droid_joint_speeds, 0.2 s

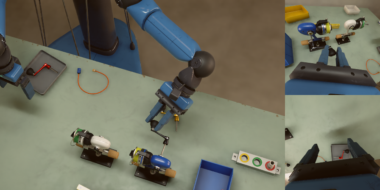R joints -35 23 84 0 -101 -140, 500 77 132, 8 6 -99, -8 -99 -7, 94. L joints 61 15 82 54 -91 100, 461 525 146, 72 -36 -59, -41 -91 5, 26. Torso joints 806. Camera 899 707 1343, -38 -19 -90, -37 93 -4

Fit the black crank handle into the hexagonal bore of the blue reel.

[0.00, 0.00, 0.00, 0.00, 0.00, 0.00, 0.00, -0.03, 0.02, -0.01, 0.00, 0.02, 0.02, 1.00, 0.000]
